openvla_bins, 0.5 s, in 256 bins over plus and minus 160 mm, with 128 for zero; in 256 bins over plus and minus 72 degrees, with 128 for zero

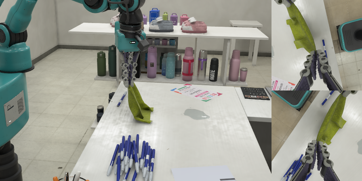R -22 -30 1039, -4 89 45, 96 -9 27, 2. L -32 -82 1175, -3 97 23, -98 -7 16, 2. Camera 1402, 1 -94 -35

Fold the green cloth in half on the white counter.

116 82 136 128 156 139 12 133 78 148 128 125 127 11
